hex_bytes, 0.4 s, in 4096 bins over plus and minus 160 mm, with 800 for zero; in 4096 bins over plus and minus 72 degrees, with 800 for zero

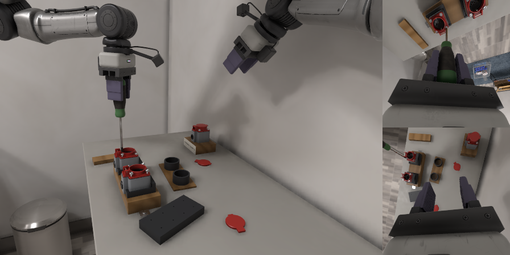R 121 26 643, -48 74 47, 70 -1 72, 50. L -184 112 618, -3 100 0, -19 0 -98, 29. Base. Camera 372, 1 30 95, 100 -4 0

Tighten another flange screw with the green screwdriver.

8008008008008008007857FD80D7FF7D17FF24BFFF800800800
